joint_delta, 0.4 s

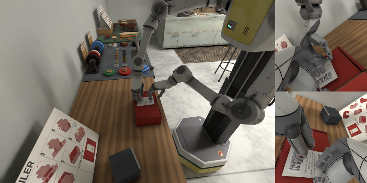R joints 79 23 -130 65 -5 15 110, 627 -1 99, -18 -6 -98, 44 89 -13, 23, tips 15 31 134, 25 70 135, 6 70 135, -12 71 132. L joints 24 24 -70 103 -18 -75 81, 539 26 116, 21 -1 -98, -98 5 -21, 36, tips 14 -24 134, 25 -77 135, 7 -77 135, -11 -77 132. Torso joints 924. Base. Camera 718 653 715, -8 -75 -65, -99 13 -2

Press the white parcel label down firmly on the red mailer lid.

R501531521543487476488506t499500500i501500500m500512504r500500500 L507501514532561465470499t500500500m500500500r500500500 B500500500
